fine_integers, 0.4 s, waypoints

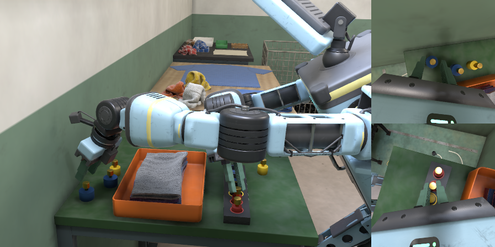R 381 222 63, -27 43 -86, 85 53 0, 16. L 771 252 81, 48 -16 -86, -31 -95 0, 37. Base. Camera 395 1073 530, 13 -93 -33, -99 -15 2
38096,22187,6298,-12807,-23251,-3507,1626,77061,25212,8105,29188,-4697,7869,3658,0,0,0

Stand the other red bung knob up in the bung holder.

38078,22183,5269,-12806,-23254,-3523,0,77061,25211,8105,29189,-4698,7869,3658,1,-17,0
